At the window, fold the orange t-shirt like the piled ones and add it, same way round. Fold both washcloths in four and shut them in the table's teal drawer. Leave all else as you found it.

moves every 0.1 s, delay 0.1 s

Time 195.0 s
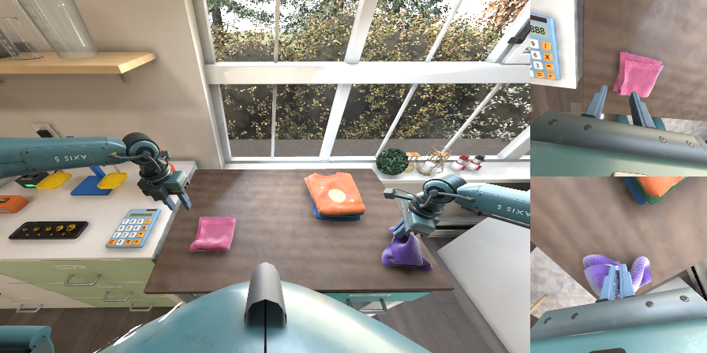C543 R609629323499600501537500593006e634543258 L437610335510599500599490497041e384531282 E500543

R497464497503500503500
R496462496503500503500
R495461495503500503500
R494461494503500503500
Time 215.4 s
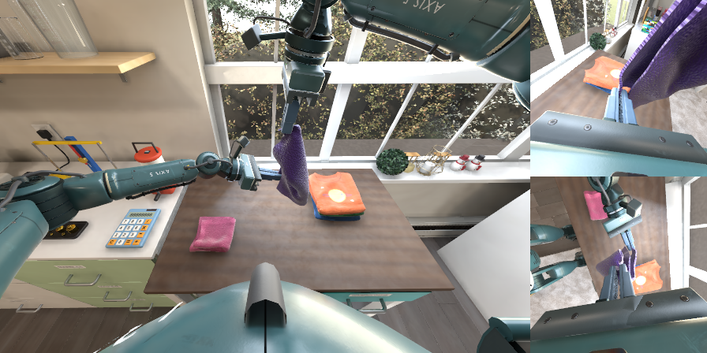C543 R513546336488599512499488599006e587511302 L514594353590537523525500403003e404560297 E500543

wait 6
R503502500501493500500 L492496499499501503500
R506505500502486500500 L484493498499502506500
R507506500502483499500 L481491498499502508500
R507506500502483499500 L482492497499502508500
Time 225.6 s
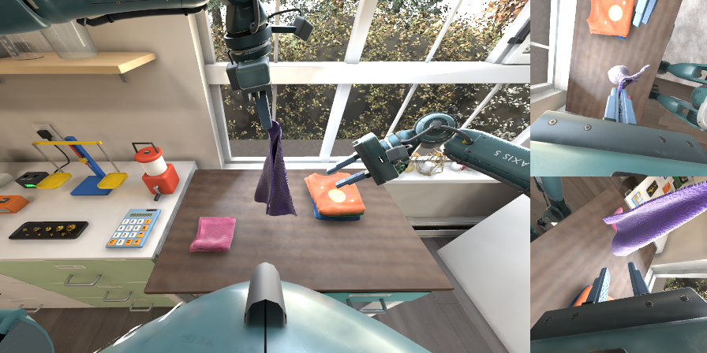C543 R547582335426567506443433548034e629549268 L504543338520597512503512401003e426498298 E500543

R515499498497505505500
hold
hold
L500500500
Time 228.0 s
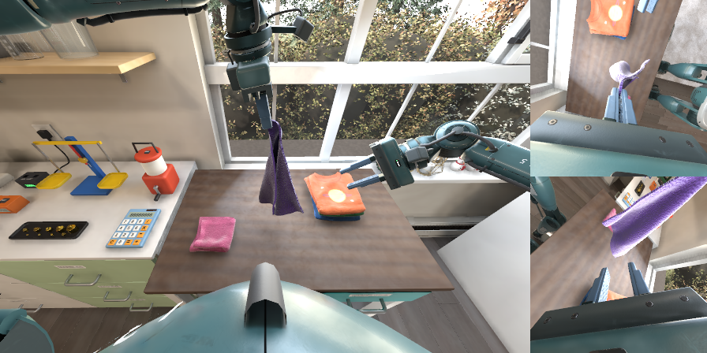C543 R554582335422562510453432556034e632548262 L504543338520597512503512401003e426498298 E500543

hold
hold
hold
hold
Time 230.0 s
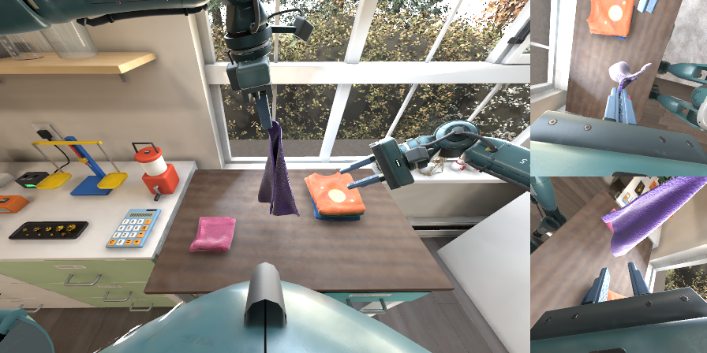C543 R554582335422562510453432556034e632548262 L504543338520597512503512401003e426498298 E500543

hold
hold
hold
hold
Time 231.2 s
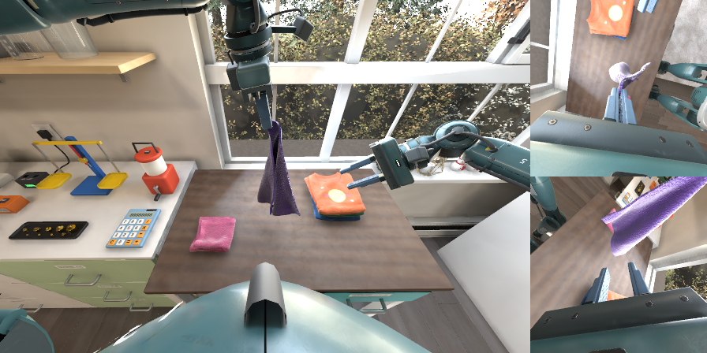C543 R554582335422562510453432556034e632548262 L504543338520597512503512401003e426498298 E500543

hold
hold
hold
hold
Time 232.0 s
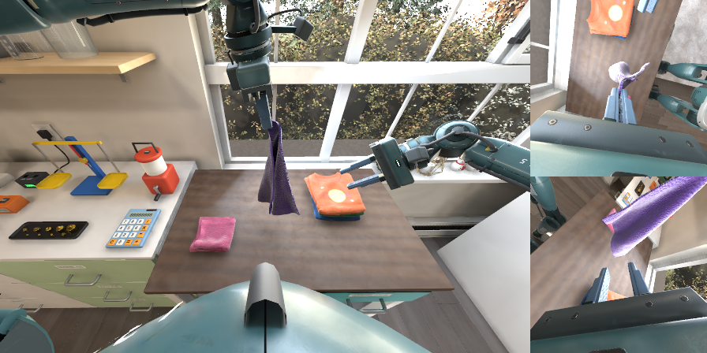C543 R554582335422562510453432556034e632548262 L504543338520597512503512401003e426498298 E500543

hold
hold
hold
hold
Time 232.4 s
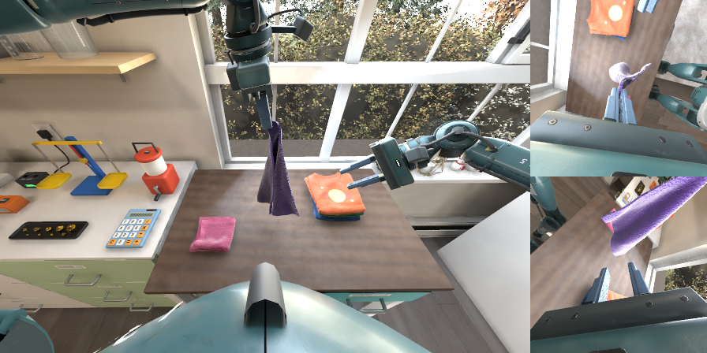C543 R554582335422562510453432556034e632548262 L504543338520597512503512401003e426498298 E500543

hold
hold
hold
hold
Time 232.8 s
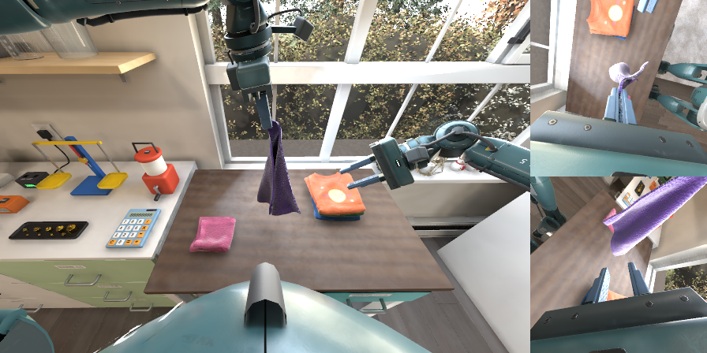C543 R554582335422562510453432556034e632548262 L504543338520597512503512401003e426498298 E500543

hold
R498500500497503501500 L499500502499497500500
R497501499493506503500 L498500505499494499500
R496502499491508504500 L497500506498491499500
R495502500490509504500 L496500507498490499500
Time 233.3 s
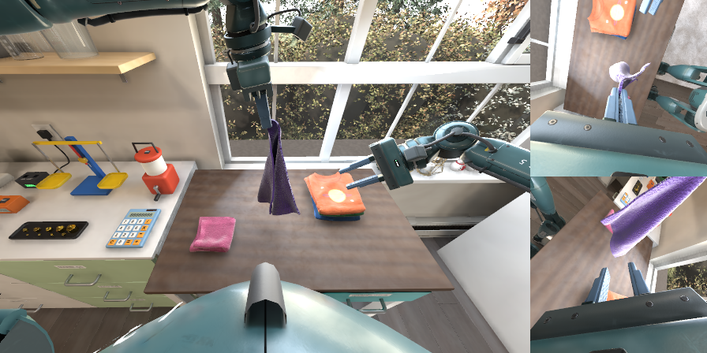C543 R553582334421560510458435563034e632548262 L503543339520597512508511401003e426498298 E500543

R495501499489509505500 L497500507498490499500
R495501499489510505500 L497500508498489498500
R495502500488510505500 L496500508498488499500
R494502500488511505500 L495500507498489499500
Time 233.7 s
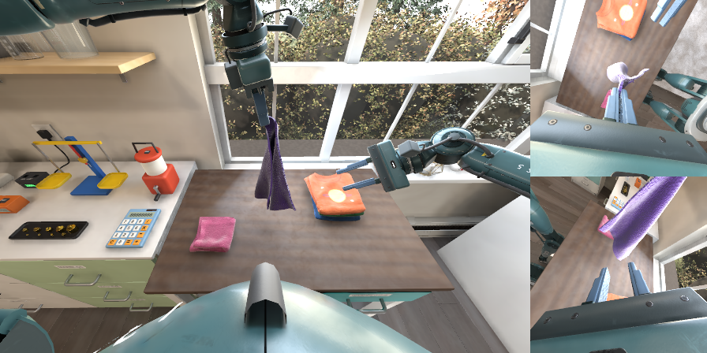C543 R551583334419557512473444578034e632549261 L502543342520597512525507403003e426498298 E500543

R494502499487511505500 L496499507498490499500e501497498
R494502499487511506500 L497499507499490498500e501497498
R494502500487511506500e501497498 L498500506499491499500e501498499
R494502499487511505500 L497500505499492499500
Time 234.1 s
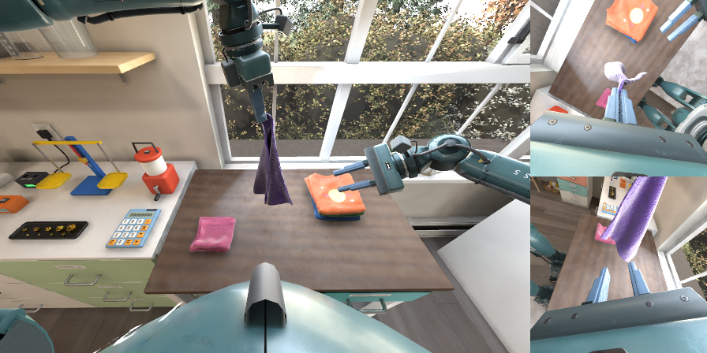C543 R548584334416553515491459591034e632548260 L500543345520597512539504408003e426497298 E500543

R494501499487511505500 L498500503
R494502499488511505500
R495503500488511505500
R495503500488510505500
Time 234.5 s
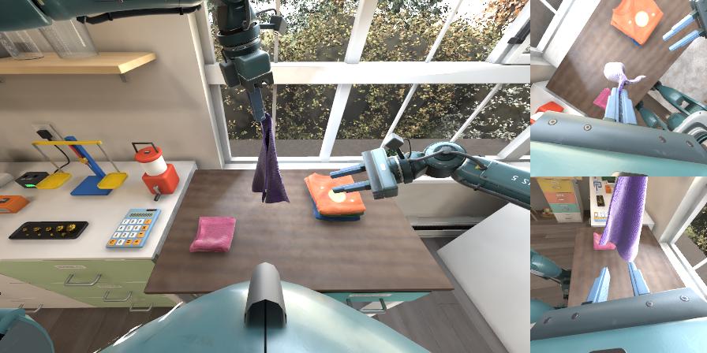C543 R546585334416550519507475597034e633548260 L499543346520597513544503410003e426497298 E500543

R495502500489509505500 L500500500499499500500
R495501500490509504500
R496501500491508504500 L500500500500500500500
R497501500493507503500
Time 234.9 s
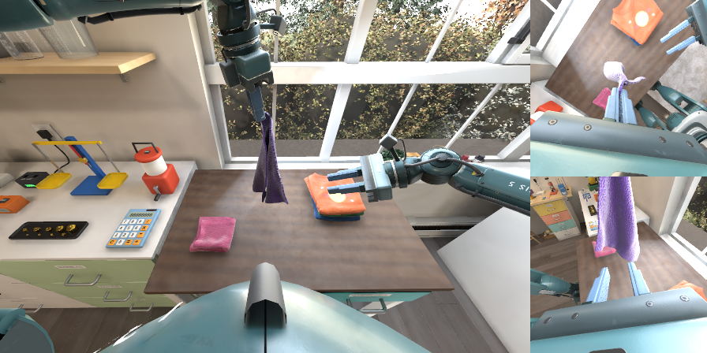C543 R543586334415548524524494597034e633548259 L499543346520597512544502410003e427497298 E500543

R499501499496504502500
R500500500
hold
hold
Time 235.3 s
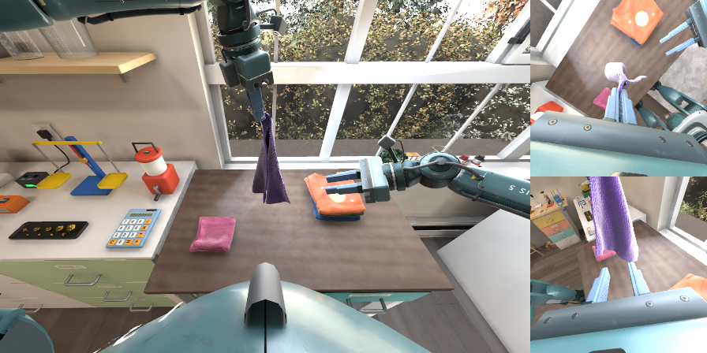C543 R543586334415547525529500596034e633548259 L499543346520597512544502410003e426497298 E500543

hold
hold
hold
hold
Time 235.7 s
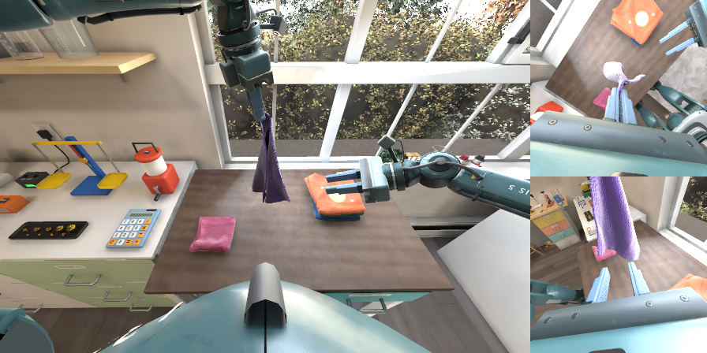C543 R543586334415547525529500596034e633548259 L499543346520597512544502410003e426497298 E500543

hold
hold
hold
hold
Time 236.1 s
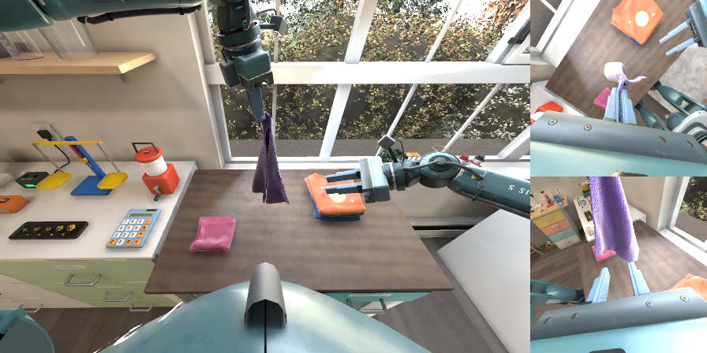C543 R543586334415547525528500596034e633548259 L499543346520597512544502410003e426497298 E500543

hold
hold
R492501492499504500500
R484501485499508500500
R481501483500509500500
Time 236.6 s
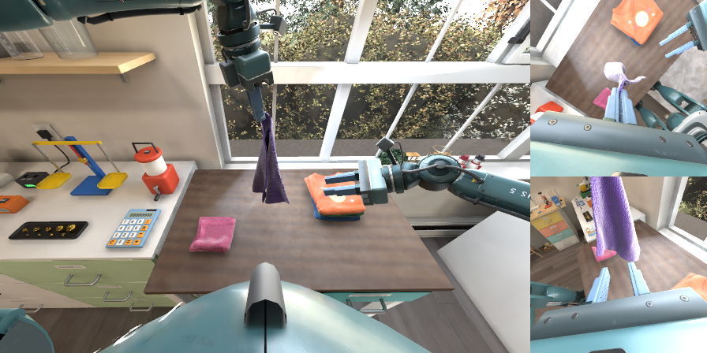C543 R540586330417547530534500594034e634547257 L499543346520597512544502410003e426497298 E500543

R482501486500509500500
R484502489500509500500
R485502491500509500500
R485502492500508500500
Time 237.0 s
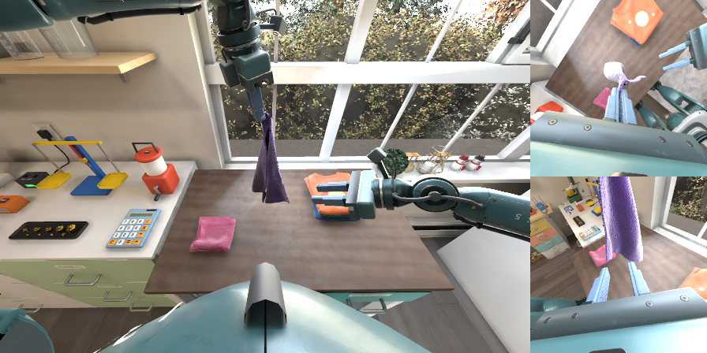C543 R533587326421547540545500589034e634546256 L499543346520597512544502410003e426497298 E500543

R486502494500508500500
R487503496499508500500
R487503498499509500500
R487503500500508500500
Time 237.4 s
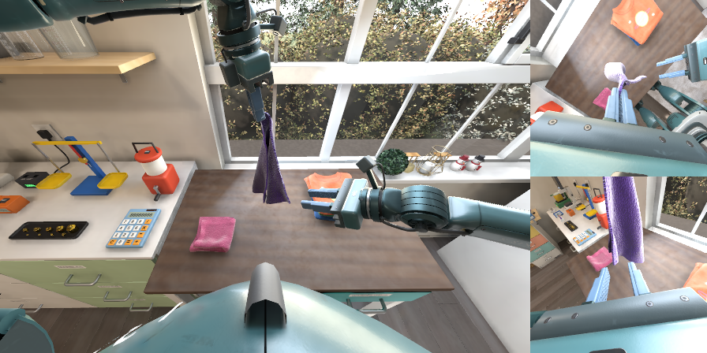C543 R526588323428548550557500582034e632550260 L499543346520597512544502410003e426497298 E500543

R487503502
R488505504
R488507506
R488508508
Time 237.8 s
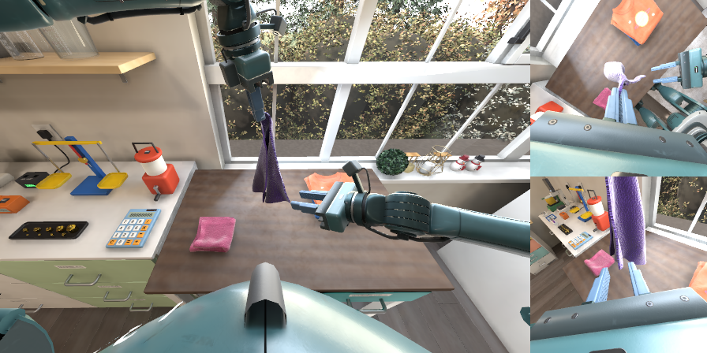C543 R521590325429547552560500580034e629556266 L499543346520597512544502410003e426497298 E500543

R488509510
R489510513
R489510515
R492508512
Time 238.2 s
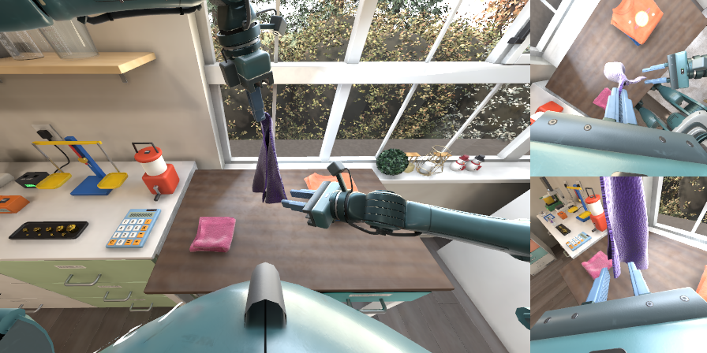C543 R515594330429547552560500580034e624561272 L499543346520597512544502410003e426497298 E500543

hold
hold
R500500500
hold
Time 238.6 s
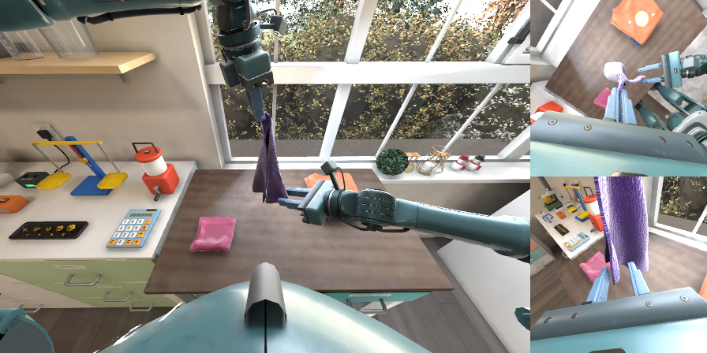C543 R515595331429547552559500580034e623562273 L499543346520597512544502410003e426497298 E500543

R500500500
R500500500500500500492
hold
R500500501500500500484
R500500502
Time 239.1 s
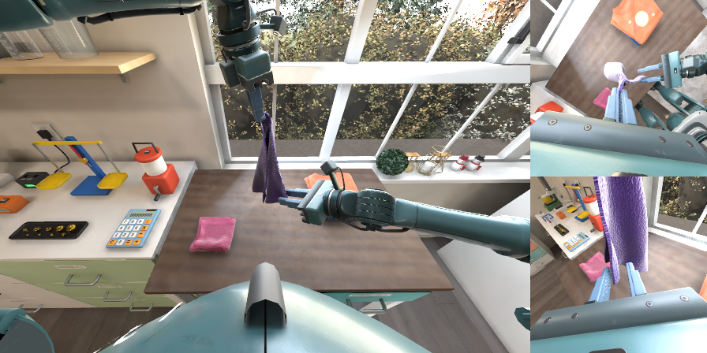C543 R514595331429547552560500580022e623562273 L499543346520597512544502410003e426497298 E500543

R500500502500500500492
hold
hold
hold
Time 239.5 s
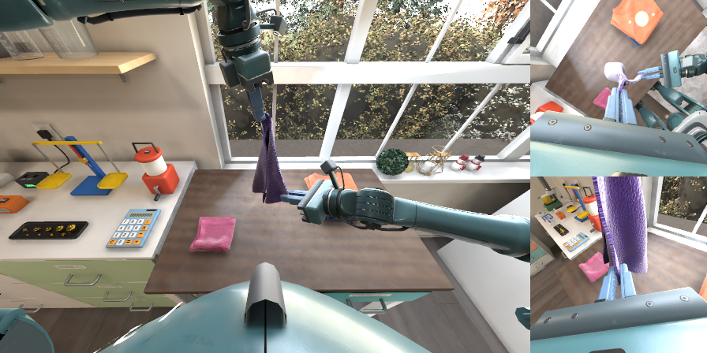C543 R514595332429547552560500580008e623562274 L499543346520597512544502410003e426497298 E500543

R501500500500500500495
hold
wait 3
R500500501
hold
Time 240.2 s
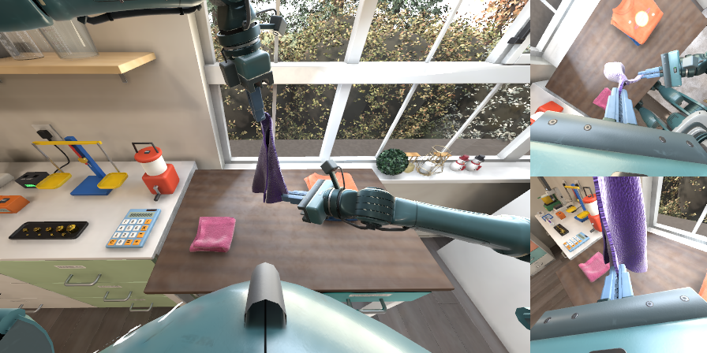C543 R515595332429547552559500580003e623562273 L499543346520597512544502410003e426497298 E500543

hold
hold
hold
R505498501499497496500 L498503499500501500500
R510495502497495492500 L496506498500503500500
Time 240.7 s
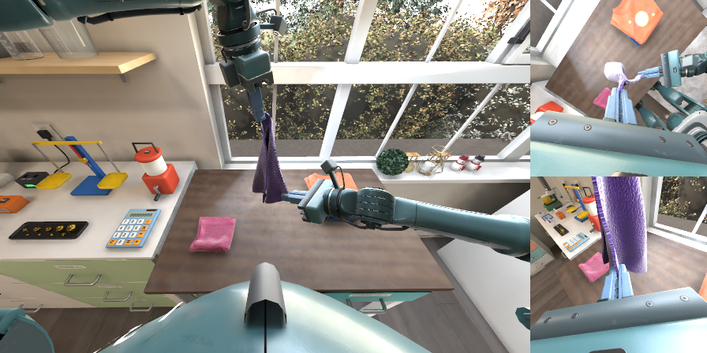C543 R515595332429549551558499581003e623560274 L499543346520597512543502410003e426498298 E500543

R513493503497494490500 L495508497499504501500
R512493503497493490500 L495509497499504501500
R512493503496493490500 L494510497500504501500
R511493502496494490500e499478506 L493510497500505501500
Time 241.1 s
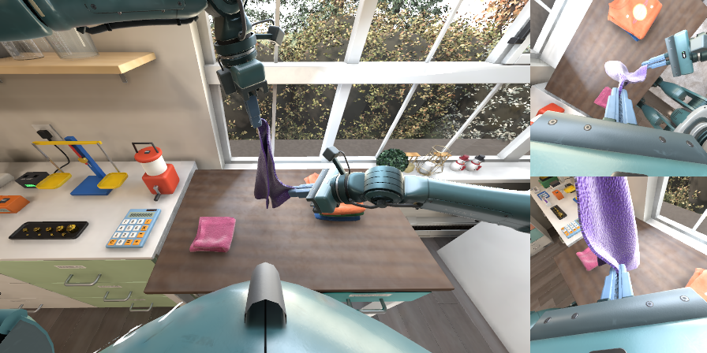C543 R521592334433562542550495587003e625549276 L497547345519598510538502407003e423499298 E500543

R511493502497494490500 L492511497499505501500
R510492502497493490500 L493512496499505501500
R510492502496493490500 L493512496499506501500
R509491502496493490500 L492512496499506501500
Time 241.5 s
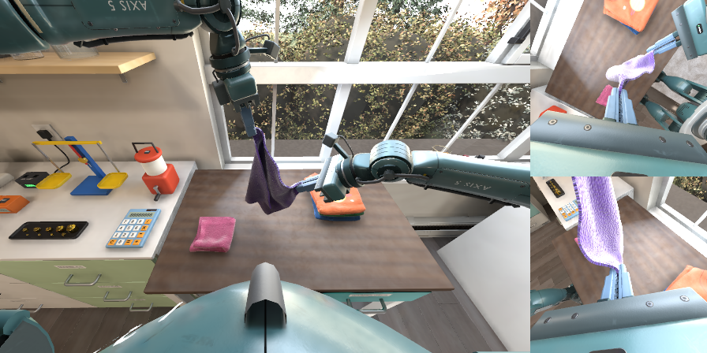C543 R526589335440573532540493591003e624542278 L494552343519598508530502405003e420502298 E500543

R508491502497493490500 L492512496499506501500
R508492502497493490500 L492512496499506501500
R508492502497493490500 L492512496500506501500
R507491502497493491500 L492512496500506501500
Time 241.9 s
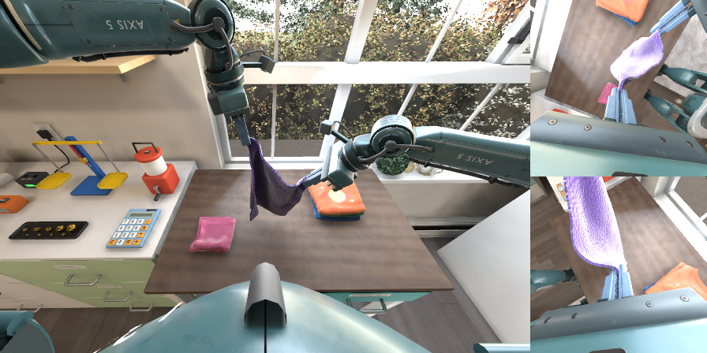C543 R529585335448582524531492595003e622539281 L491557342518598506523501403003e418504299 E500543

R506490502497494490500 L492512497499506500500
R506490502497494490500 L492512496499506501500
R507490503496494490500 L492512496499506501500
R507490502496493490500 L493511496499506501500
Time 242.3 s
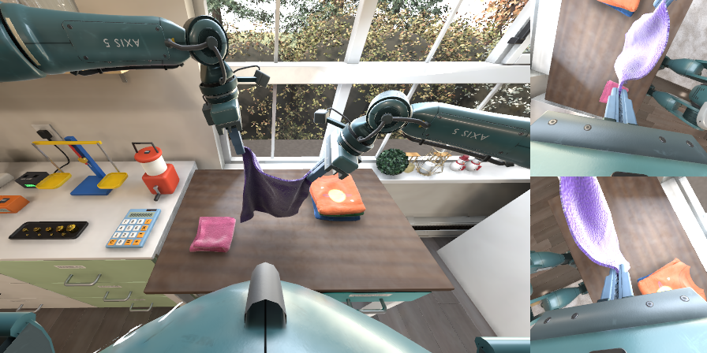C543 R532580337460591514519494598003e617534287 L487563340517599503513501401003e414508298 E500543

R506490502497493490500 L493511497500506501500
R506490502497493490500 L493510497500505501500
R506490502497494490500 L493510497499505500500
R505489502497494490500 L494510497499505501500
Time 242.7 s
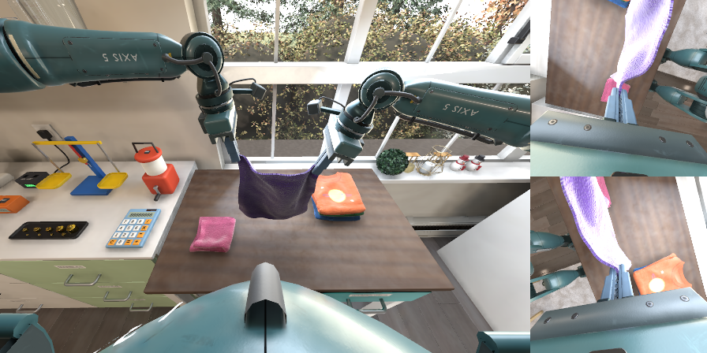C543 R535576337473596506508496600003e612529291 L484568339516599501505500400003e411510298 E500543

R504489502497493490500e485485510 L494508497500504501500e496501498
R504489502497493491500 L495507498500503501500e497500498
R502493501498496494500 L497504499500502500500e498500499
hold
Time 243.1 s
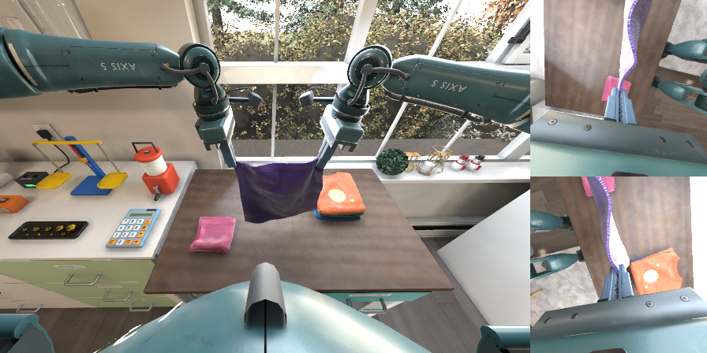C543 R537571338485599500500500600003e607524295 L482570338515599500500500400003e410511298 E500543

hold
hold
R500500500
hold
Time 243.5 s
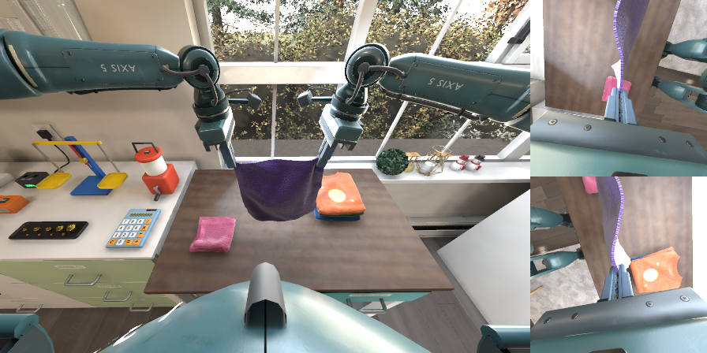C543 R537571338485599500500500600003e607524295 L482571338515599500500500400003e410511298 E500543

hold
hold
hold
hold
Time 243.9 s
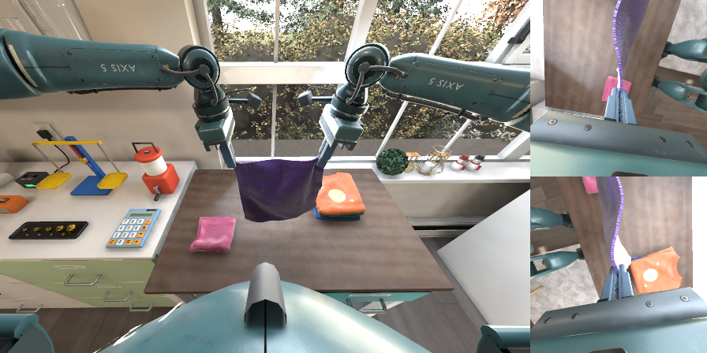C543 R537571338485599500500500600003e607524295 L482571338515599500500500400003e410511298 E500543

hold
R500502501 L500501501
R501511508501500500500 L499510508
R502520515502500500500 L498521515501500500500
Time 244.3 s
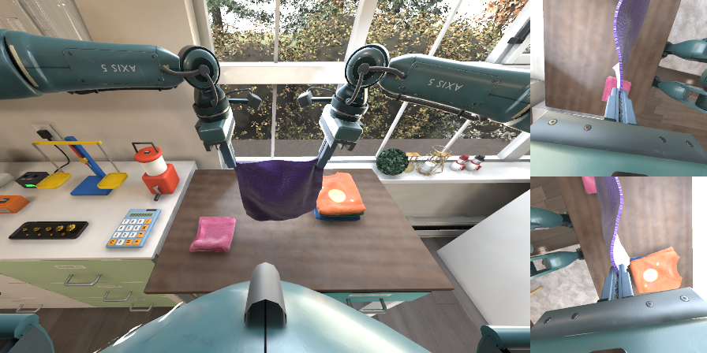C543 R537572339485599500500500600003e607524295 L482571339515599500500500400003e410511298 E500543

R502524516502500500500 L498525515502500500500
R502523512502501500500 L498523511503500500500
R502520507503501500500 L498520506503500500500
R501518503 L499519503503500500500
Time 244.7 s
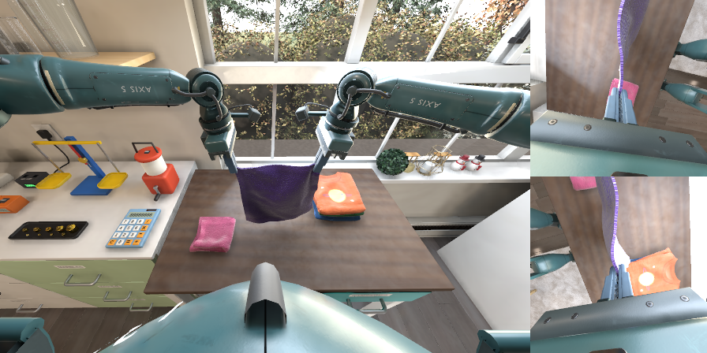C543 R537582344485599503501497600003e606528296 L481581344515599503501503400003e411515300 E500543

R501517498502500500500 L500517498503500500500
R501515492503500500500 L500514492503500500500
R500512486503500500500 L499512485
R500512480503500500500 L499512480502499500500
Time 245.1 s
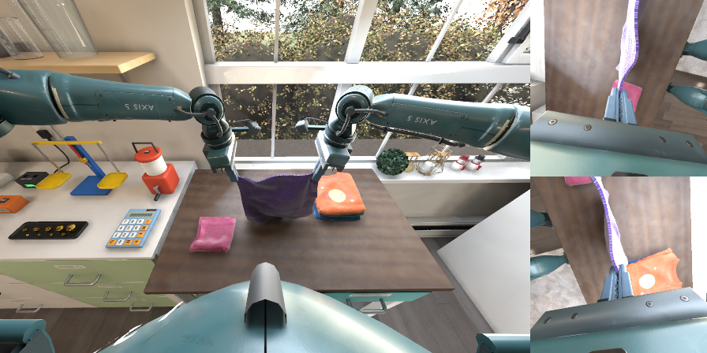C543 R538590342485599508501492600003e609532295 L480589341515599507501507400003e409518300 E500543

R500513478 L500512478502500500500
R500513478501500500500 L500512478502500500500e495497496
R500514478 L500514478
R500516478 L500515478
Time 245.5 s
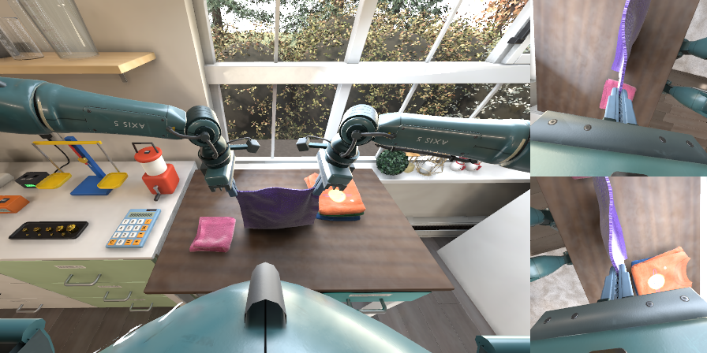C543 R538596332485598510501490600003e613534291 L480595332515598510502510401003e406518299 E500543

R500517478 L500517478
R500517478e505504495 L500518477
R500518477e505504495 L500518476
R500519476e507505494 L500518476
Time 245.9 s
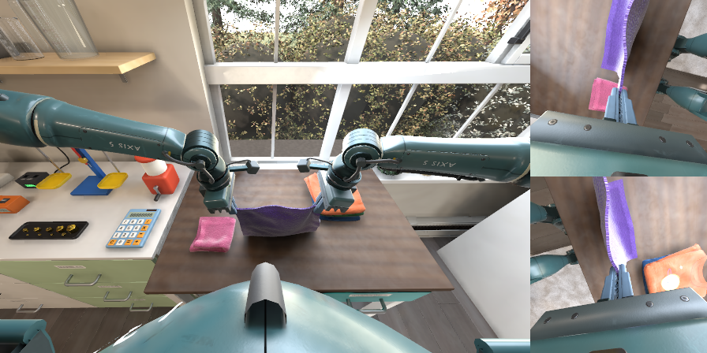C543 R538602324485598510501490600003e615536290 L481602323515598510502510401003e405520299 E500543

R500519475e506509495 L500519476
R500518476e505509496 L500518476
R500518477 L500518476
R500518477499500500500 L500518477499500500500
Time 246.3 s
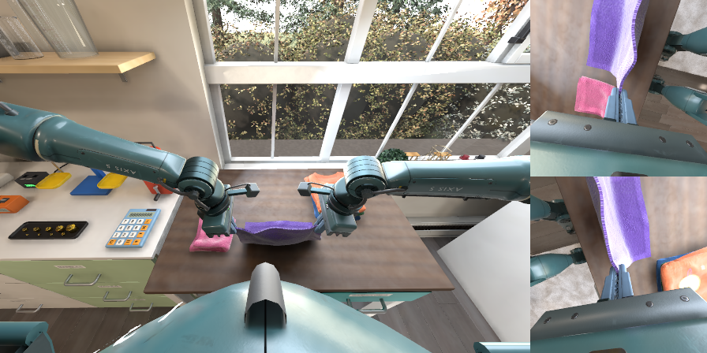C543 R538611312485598510501490600003e617540287 L481610312515598510502510401003e405523299 E500543

R500518477498500500500 L500517477498501500500e502508504
R500519477497500500500 L500518477497501500500e504509505
R500518478496500500500 L500518477496501500500e502512504
R500518478496499500500 L500518477496500500500e503513504
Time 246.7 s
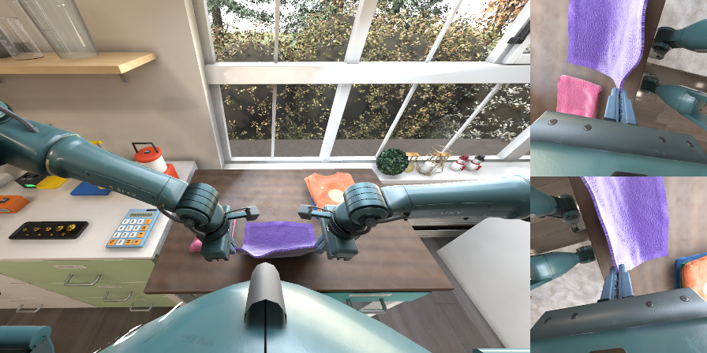C543 R538619303485599507501493600003e618544286 L481617303515599507501507400003e406527301 E500543

R500518477496499500500 L500517477495501500500e504512504
R500516478496499500500 L500516478495501500500
R500510486497499500500 L500511486
hold
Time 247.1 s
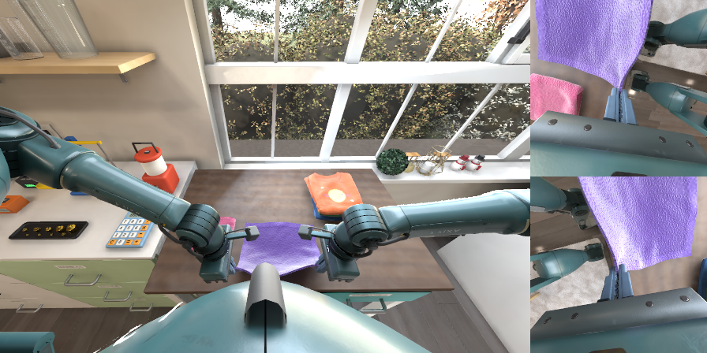C543 R538626294485599500500499600003e618548285 L481625293515599500500500400003e408533303 E500543

hold
hold
hold
R500498506498500500500 L500498506498501500500
R501496511497500499500 L501496513497501501500
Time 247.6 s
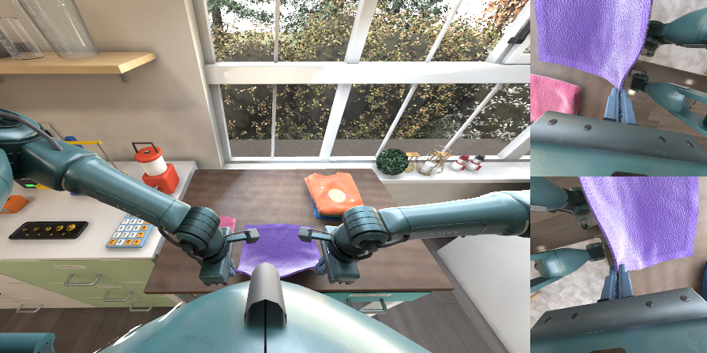C543 R538626294485599499500501600003e618548286 L481625294515599499500499400003e408533303 E500543

R502497515496500499500 L501496517497501501500
R503498516497500499500 L501498517497501501500
R503498516497500499500 L501499518496501501500
R503499517496499498500 L502500520496501502500
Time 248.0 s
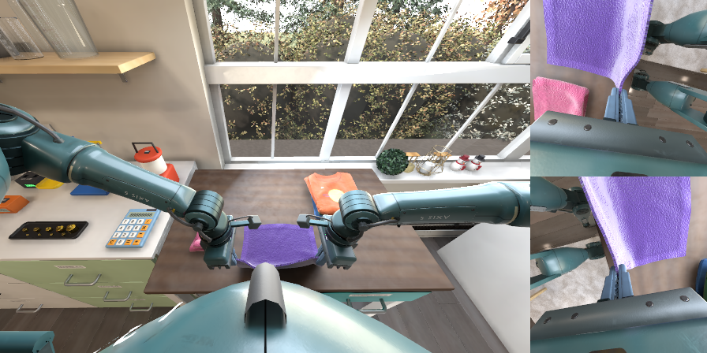C543 R539624301487599494500506600003e616546287 L481623302513599494499494400003e409531303 E500543

R503502520494499498500 L502503523495501502500
R503505523493500498500 L502505525494501502500
R503508524493500498500 L502508527493501502500
R504511525493500498500 L503511528493502501500
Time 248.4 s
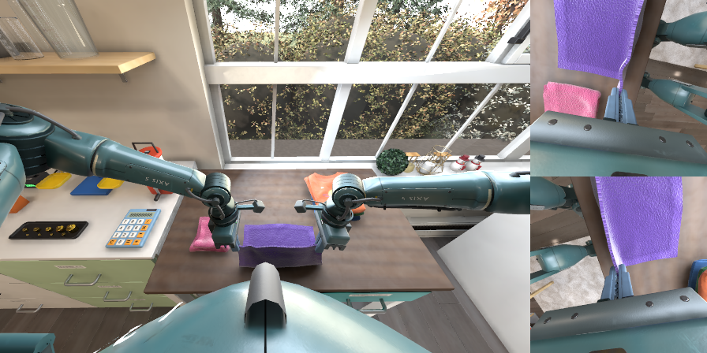C543 R541626310490598484500516599003e612547292 L482625312510598485498485401003e413534305 E500543

R504512524493500499500 L502513526493502501500
R503513522493500499500 L501513524493501502500
R503513519494500499500 L501513521494501502500
R503513517495500499500 L502512519495501501500
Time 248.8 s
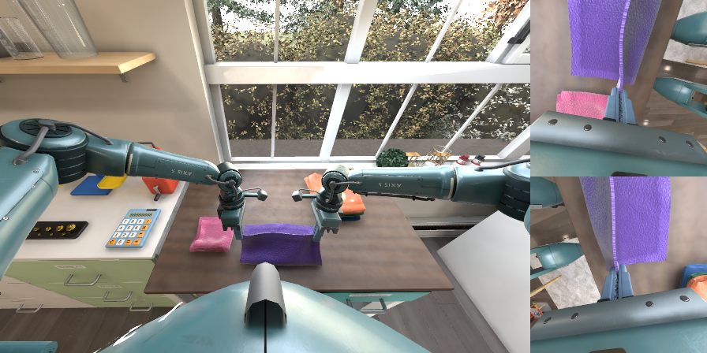C543 R542632320492596474500526597003e606550296 L483631323507596474496474403003e419542308 E500543

R503513515495500499500 L502513517495501500500
R502513514495499499500 L501514516495501500500
R502514513495499499500 L501514515495500501500
R502515513495500499500 L501514513496500501500
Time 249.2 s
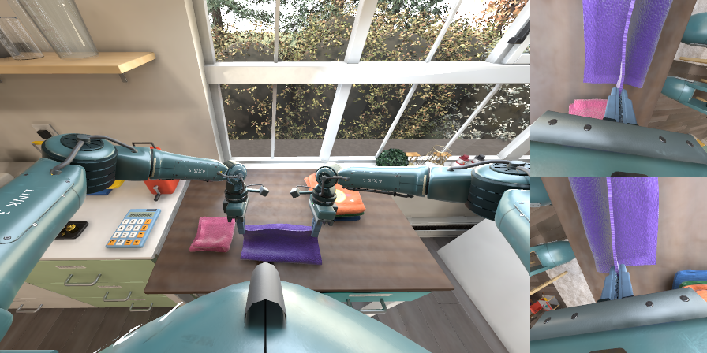C543 R543638326494594467500533594003e599555300 L483637330507594467495467406003e426549309 E500543

R502516510495500499500 L501516511496501501500
R501515508496500499500 L500515509495501501500
R501509505 L500509505
hold
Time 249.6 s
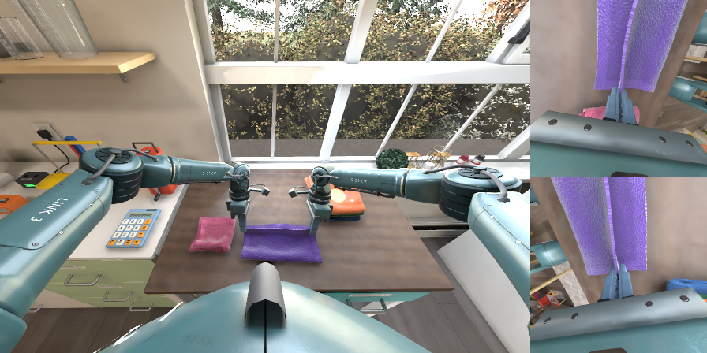C543 R543643329495592461500539592003e593559302 L484642333506592461495461408003e433555310 E500543

R500500500
L500500500
hold
hold
